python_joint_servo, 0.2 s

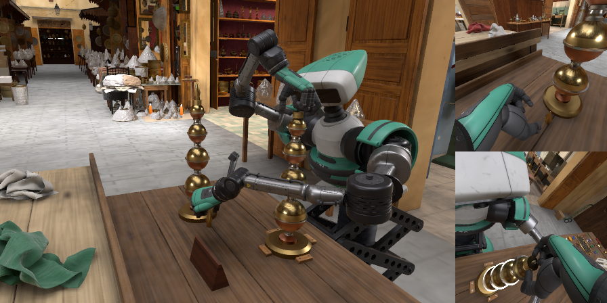R joints 132 0 -59 71 131 -100 -43, 384 122 403, 0 0 -100, -70 71 0, 18, tips 17 23 106, 17 70 107, 7 44 74, -10 40 66, -21 39 59. L joints 107 38 -91 97 95 -38 36, 586 -48 89, -29 -49 -82, -86 50 1, 21, tips 15 -21 125, 15 -72 125, 6 -43 74, -10 -40 66, -21 -39 60. Torso joints 68. Base. Camera 950 877 578, -41 -87 -29, -91 42 2
right.servo_j([2.310, 0.008, -1.024, 1.239, 2.286, -1.745, -0.756])
right.gripper.move(0.018)
right.move_thumb(0.017, 0.023, 0.106)
right.move_index(0.017, 0.070, 0.107)
right.move_middle(0.007, 0.044, 0.074)
right.move_ring(-0.010, 0.040, 0.066)
right.move_little(-0.021, 0.039, 0.059)
left.servo_j([1.874, 0.664, -1.596, 1.700, 1.652, -0.658, 0.634])
left.gripper.move(0.021)
left.move_thumb(0.015, -0.021, 0.125)
left.move_index(0.015, -0.072, 0.125)
left.move_middle(0.006, -0.043, 0.074)
left.move_ring(-0.010, -0.040, 0.066)
left.move_little(-0.021, -0.039, 0.060)
torso.move(0.068)
base.move(0.000, 0.000, 0.000)

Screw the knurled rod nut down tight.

right.servo_j([2.308, 0.008, -1.023, 1.238, 2.285, -1.747, -0.758])
right.move_thumb(0.017, 0.024, 0.106)
left.move_index(0.015, -0.071, 0.125)
